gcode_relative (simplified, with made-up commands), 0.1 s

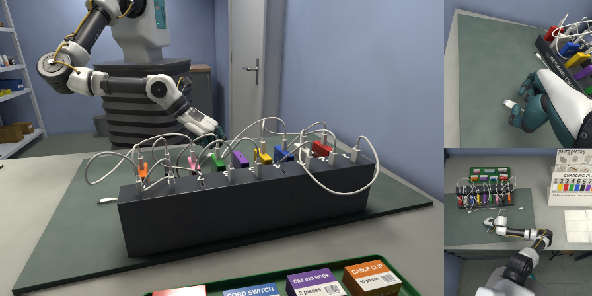R 377 -361 44, 5 27 -96, 99 -15 1, 11, tips 17 28 106, 17 65 108, 6 43 74, -10 40 66, -21 39 60. Base. Camera 617 -1050 347, -26 88 -39, 96 27 -2

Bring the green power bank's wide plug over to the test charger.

G91 G1 X-0.3 Y-0.2 Z-5.8 A2.7 B-0.5 C0.2 S11.1
